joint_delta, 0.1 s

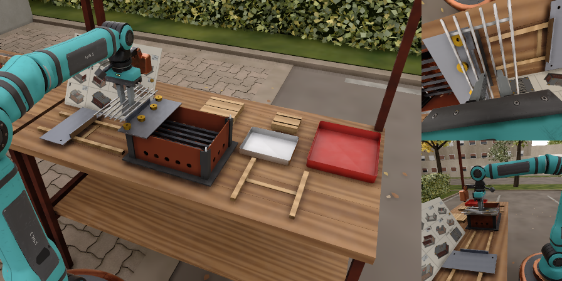R joints -22 -7 103 -1 84 6, 545 194 181, 0 -1 -100, -27 96 -1, 25. Base. Camera -106 -711 796, 62 52 -59, 64 -77 0

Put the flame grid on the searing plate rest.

R418507500505493582475 B500500500
